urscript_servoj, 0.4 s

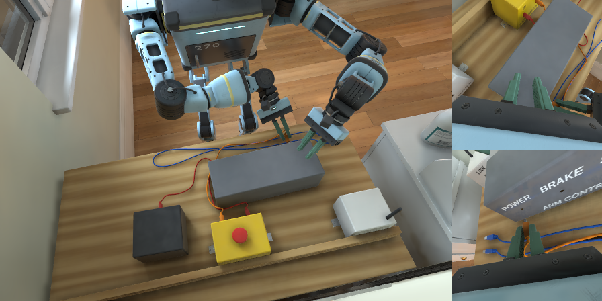R joints 110 -5 -100 101 -154 83 119, 485 161 52, 73 28 -62, 7 -94 -34, 12. L joints 98 43 -53 93 -92 76 -22, 607 176 145, 26 -54 -80, -90 -43 0, 25. Torso joints 361. Base. Camera 989 -84 869, -51 3 -86, 16 98 -6
servoj([1.9179, -0.0813, -1.7511, 1.7592, -2.6859, 1.4441, 2.0751]) # right
rq_move(228) # right
servoj([1.7075, 0.7525, -0.9322, 1.6317, -1.6124, 1.3344, -0.3799]) # left
rq_move(198) # left
set_torso([0.361])
set_base([0.000, 0.000, 0.0000])

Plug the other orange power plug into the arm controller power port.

servoj([1.9211, -0.0903, -1.7393, 1.7059, -2.6718, 1.4268, 2.0489]) # right
rq_move(255) # right
servoj([1.6613, 0.7620, -0.9413, 1.6470, -1.6341, 1.2948, -0.3903]) # left
set_base([0.000, 0.000, 0.0001])
